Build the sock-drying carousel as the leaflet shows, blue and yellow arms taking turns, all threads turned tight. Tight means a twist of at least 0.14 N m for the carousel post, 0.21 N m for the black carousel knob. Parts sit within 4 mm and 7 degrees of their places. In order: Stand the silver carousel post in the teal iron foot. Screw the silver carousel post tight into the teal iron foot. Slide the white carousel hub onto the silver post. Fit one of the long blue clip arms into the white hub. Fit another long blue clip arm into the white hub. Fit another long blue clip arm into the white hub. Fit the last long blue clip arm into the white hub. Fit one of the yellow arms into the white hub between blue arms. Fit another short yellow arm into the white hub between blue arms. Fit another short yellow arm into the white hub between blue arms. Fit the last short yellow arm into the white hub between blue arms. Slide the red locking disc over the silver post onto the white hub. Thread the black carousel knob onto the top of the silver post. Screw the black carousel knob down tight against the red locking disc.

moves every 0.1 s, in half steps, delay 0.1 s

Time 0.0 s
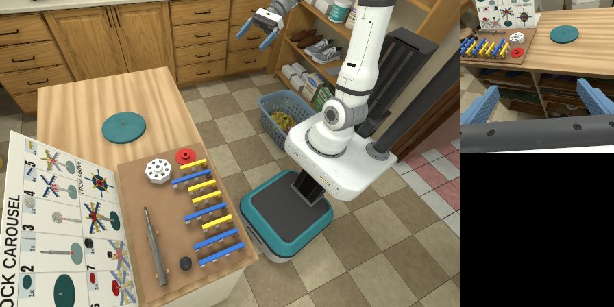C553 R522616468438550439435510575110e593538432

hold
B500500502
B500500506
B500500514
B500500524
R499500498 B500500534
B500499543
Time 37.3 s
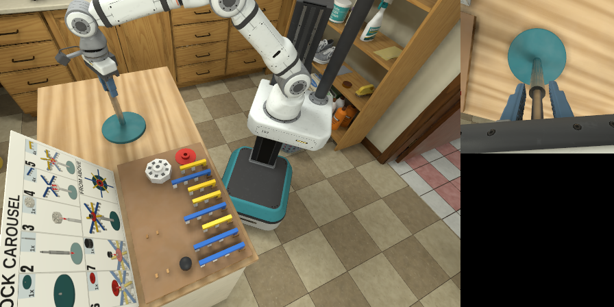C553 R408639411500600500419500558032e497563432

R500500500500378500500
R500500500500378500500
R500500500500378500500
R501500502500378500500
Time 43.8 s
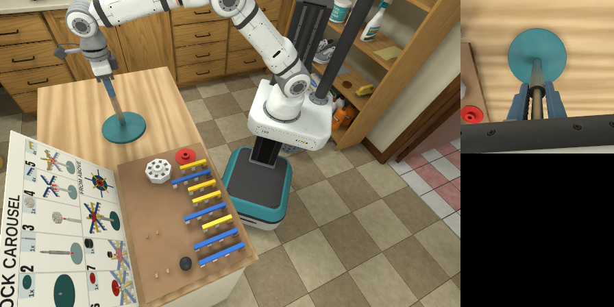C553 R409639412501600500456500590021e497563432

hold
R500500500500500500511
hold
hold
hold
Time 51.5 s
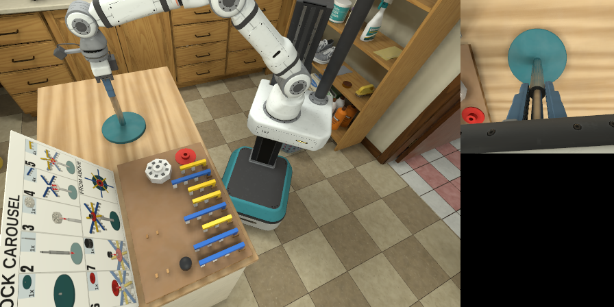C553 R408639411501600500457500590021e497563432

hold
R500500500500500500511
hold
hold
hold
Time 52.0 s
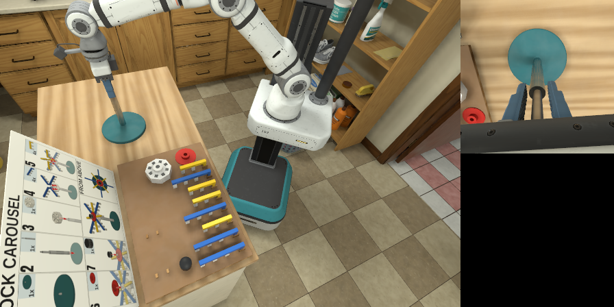C553 R408639411501600500457500590032e497563432

R501498502500474500500
R501498502500430500500
R500500500500394500500
R500500500500382500500
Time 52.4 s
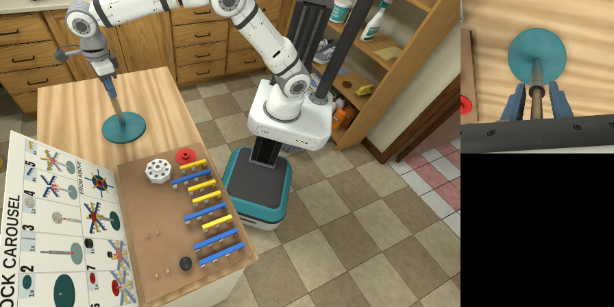C553 R409639412501600500432500573032e497563432

R500500500500380500500
R500500500500378500500
R500500500500378500500
R500500500500378500500
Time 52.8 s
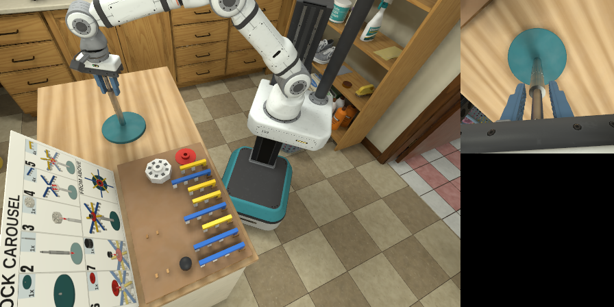C553 R408639412500600500400500499032e497563432

R500498500500378500500
R500500500500378500500
R500500500500378500500
R502500499500378500500
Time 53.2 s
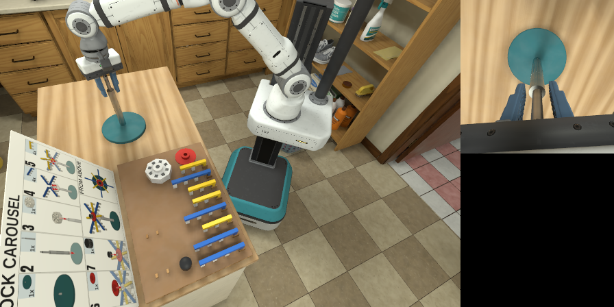C553 R408639411500600500434500425032e498563432

R500498500500380500500
R500500500500380500500
R500500500500378500500
R500500500500378500500
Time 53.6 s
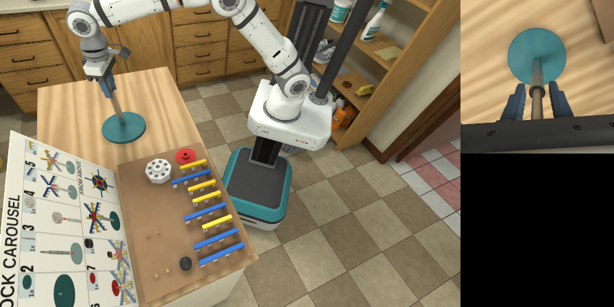C553 R408639411500600500510500401032e498563432

R500498500500378500500
R500500500500378500500
R500500500500378500500
R501500502501380502500
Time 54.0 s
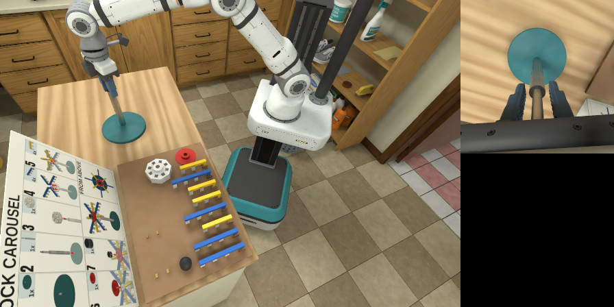C553 R408639411500600499581499441032e498563432

R500500500501380502500
R500500500500378500500
R500500500500378500500
R500500500500378500500
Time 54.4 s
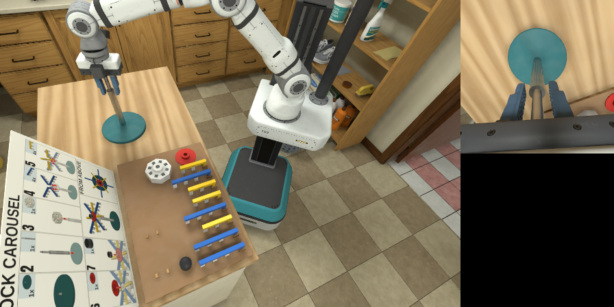C553 R408639411500600499598500521032e498563432

R502498499500378500500
R502500499500378500500
R500500500500378500500
R500500503500380500500
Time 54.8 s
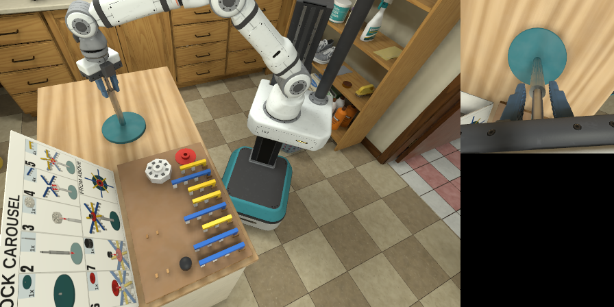C553 R409639411501600500550500586032e497563432

R500498500500404500500
R500500500500448500500
hold
hold
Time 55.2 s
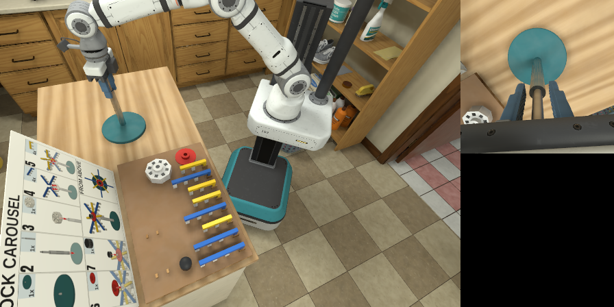C553 R409639411501600500498500600032e497563432

R500500500500500500468
hold
hold
hold
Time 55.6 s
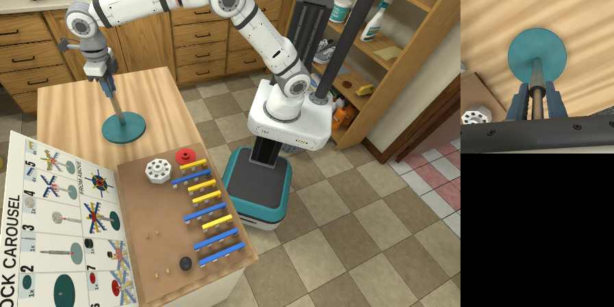C553 R409639411501600500498500600022e497563432

hold
hold
R500500500498526501500
R500500500500570500500
R500500500500604500500
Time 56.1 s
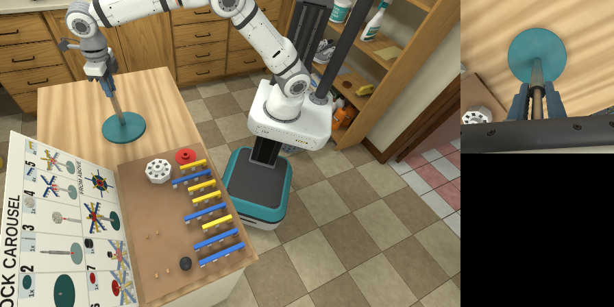C553 R409639411501600500503500600021e497563432

R500500500500618500500
R500500500500620500500
R500500500500622500500
R500500500500622500500
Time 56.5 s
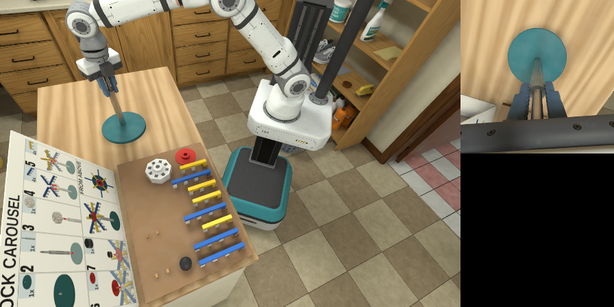C553 R409639411501600500571500570021e497563432

R500500500500620500500
R500500500500620500500
R500502500500620500500
R500502500500622500500
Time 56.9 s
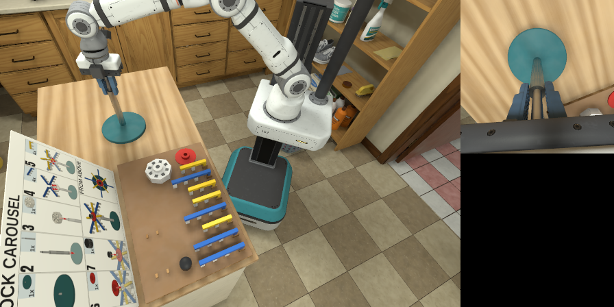C553 R408639411500600499600500495021e498563432

R500502500500622500500
R500502500500620500500
R500502500500620500500
R500502500500620500500
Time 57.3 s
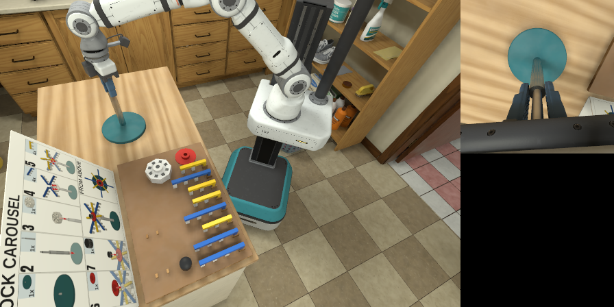C553 R408639411500600500564500423021e498563432

R500502500500622500500
R500502500500622500500
R500502500500622500500
R500502500500596500500
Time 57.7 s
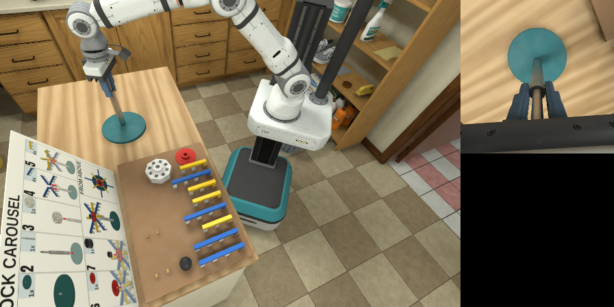C553 R408639411500600500486500401021e498563432

R500502500500554500500
hold
hold
hold
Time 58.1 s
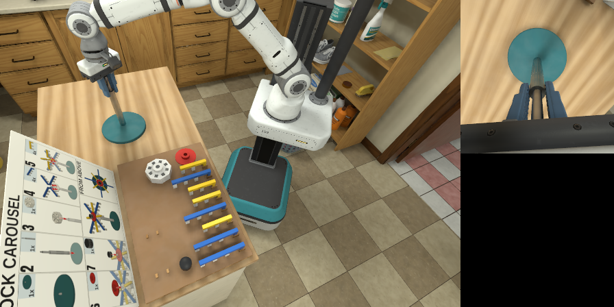C553 R408639411500600500446500416021e498563432

R500502500500502500525
hold
hold
R500500500500500500500
hold
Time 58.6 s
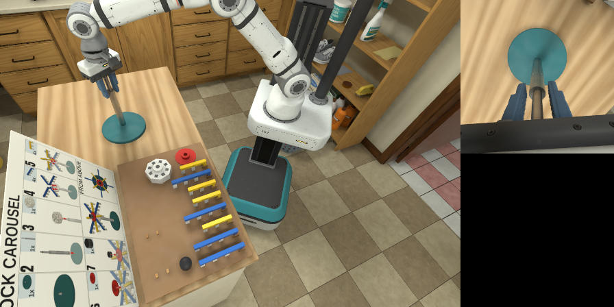C553 R408640411500600500445500416034e498563432

hold
R500500500500476500500
R500500500500436500500
R500500500500402500500
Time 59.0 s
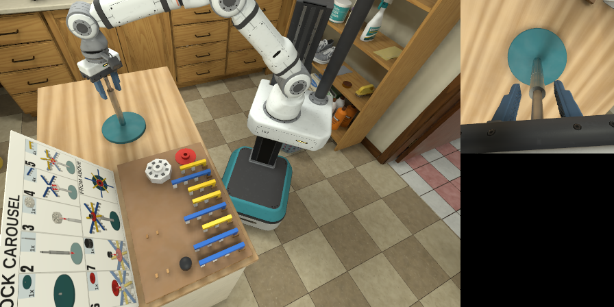C553 R408640411500600500449500414046e498563432

R500500500500388500500
R500500500500386500500
R500500500500388500500
R500498500500388500500
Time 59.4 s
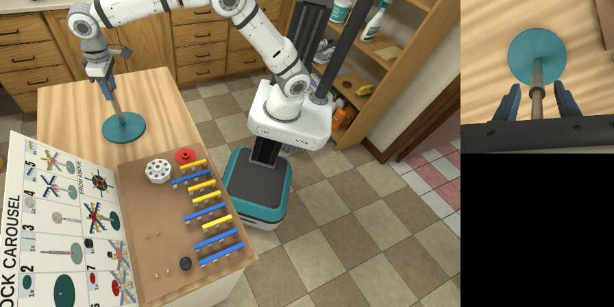C553 R409640411500600500518500402046e498563432

R500498500500386500500
R500500500500386500500
R500500500500386500500
R500500500500388500500
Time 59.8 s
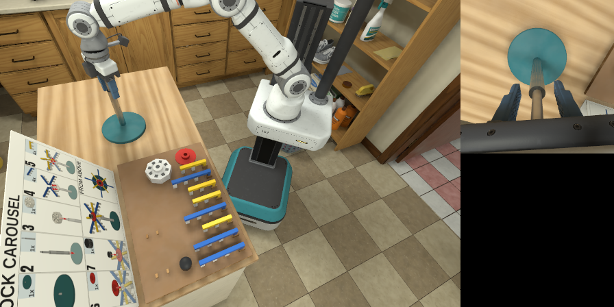C553 R408640411500600499582500443046e498563432

R500500500500388500500
R500500500500388500500
R500500500501386502500
R501500502501410502500
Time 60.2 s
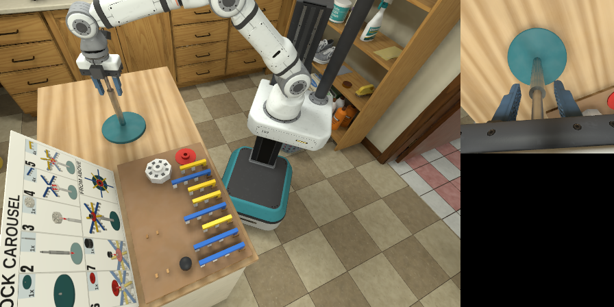C553 R408640411501600499599500516046e497563432

R503500500500450500500
hold
hold
hold
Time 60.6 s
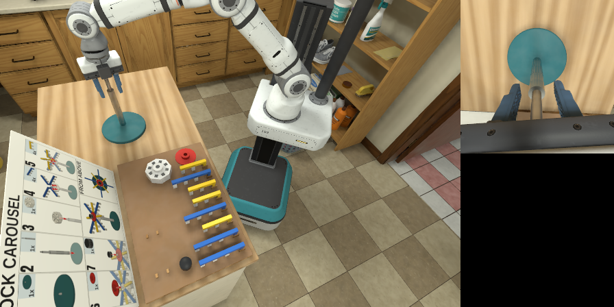C553 R409640411501600499583500555046e497563432

R500474500
R500448500
R500418500
R502404499
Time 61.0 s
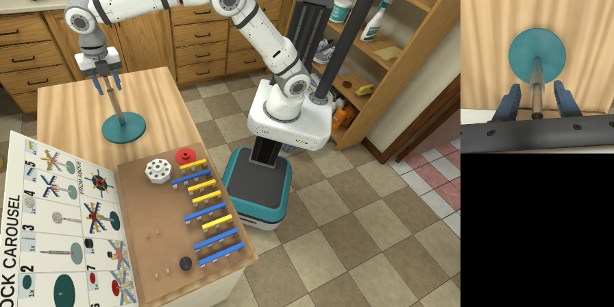C553 R409635411501600499584500555046e498562432

R502394496501496504500
R511400488501488509512
R534428464502480513500
R555464439503474518500
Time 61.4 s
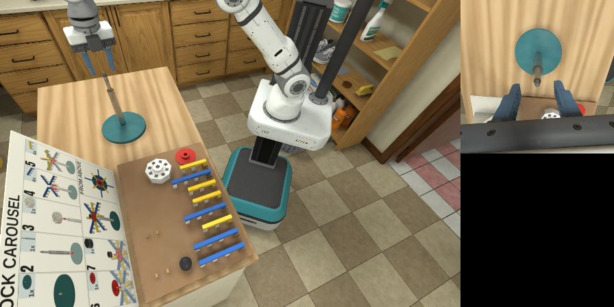C553 R409616410498600500582502557046e501560432

R568488423504472519500
R570496419505470521500
R570500419505470521500
R571500421507470520500
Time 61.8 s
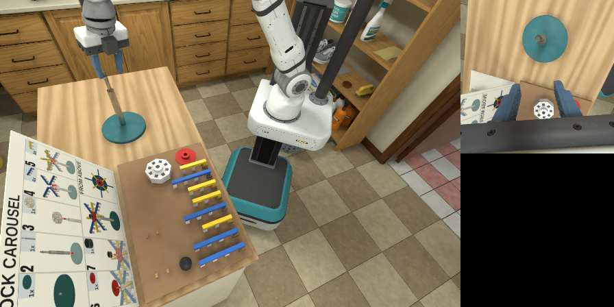C553 R421611397485599501569510572048e517549429

R571504421507472520500
R568514423508472519500
R562536428508472519500
R554558438511472519500
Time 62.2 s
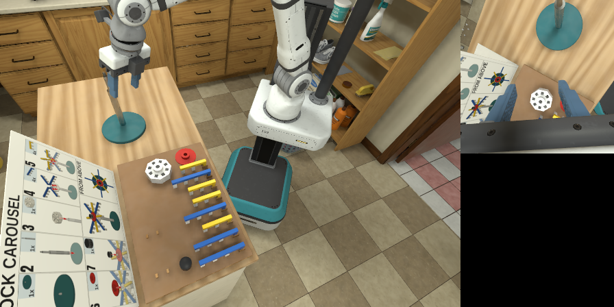C553 R435612381471596501551515585058e532542427

R540582452511472519500
R528594466511472519500
R519602475514474520500
R517602476514474520500
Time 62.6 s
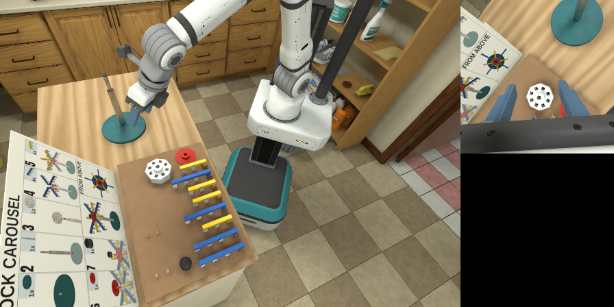C553 R444627371458591501532513594058e537541425

R517602476515474519500
R518598477515476519500
R519586475514480517500
R520572473511482516500
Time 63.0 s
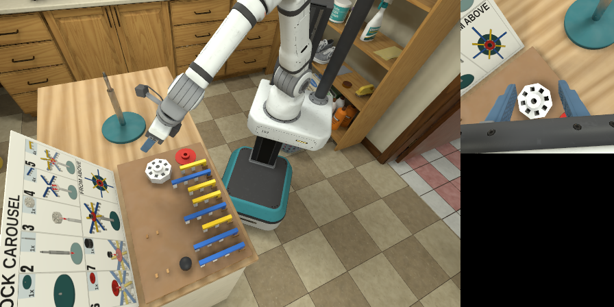C553 R448647366446584502513506599058e535544418

R520550476508486511500
R518534480505492507500
R512516486502496503500
R505508494
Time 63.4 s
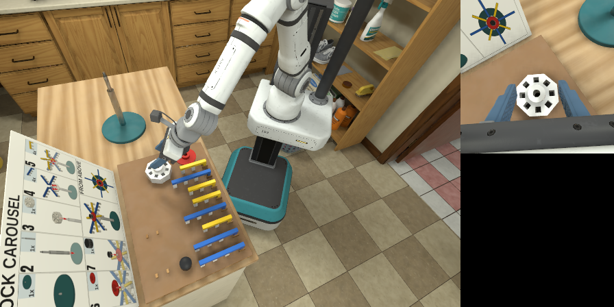C553 R452658362439579502503501600058e533548411

hold
R500500500
hold
hold
hold
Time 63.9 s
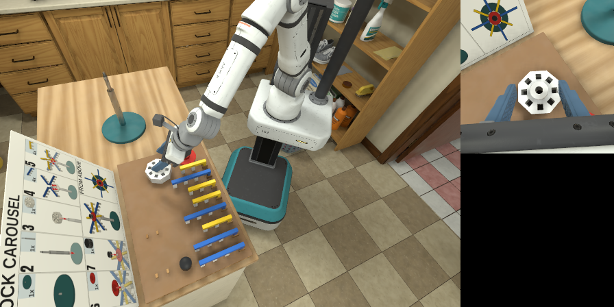C553 R453660361439579502503500600058e533548410

R492514503
R485528503500502500496
R485540503
R490540502
R494532502
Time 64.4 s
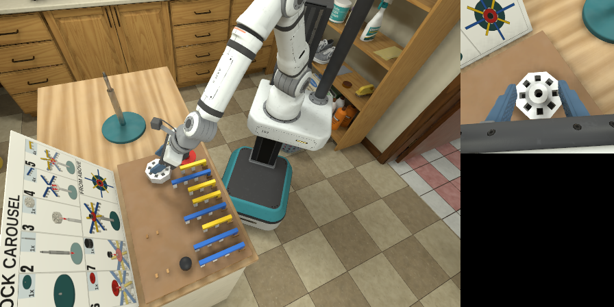C553 R450664361439579502503500600054e530550407

R497526502
R500514500
hold
hold
